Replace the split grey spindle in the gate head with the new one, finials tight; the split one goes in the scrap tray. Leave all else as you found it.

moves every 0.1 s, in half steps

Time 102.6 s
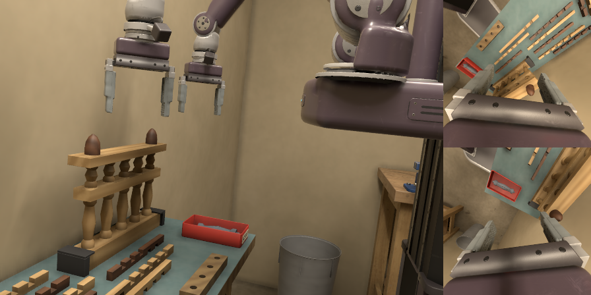C507 R488509508500600499407499464094e534402497 L461508428499600501407499463094e508402411

hold
hold
hold
hold
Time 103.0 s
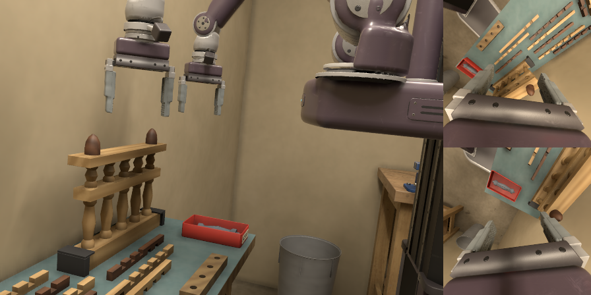C507 R488509508500600499407499464094e534402497 L461508428499600501407499463094e508402411

hold
hold
hold
hold
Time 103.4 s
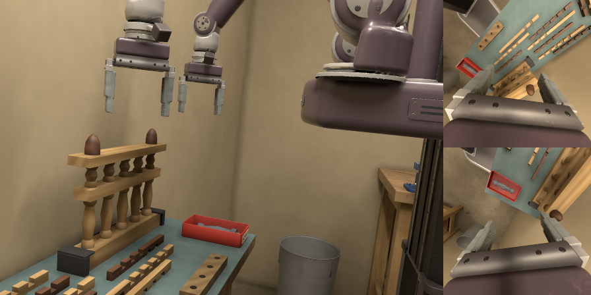C507 R488509508500600499407499464094e534402497 L461508428499600501407499463094e508402411

done
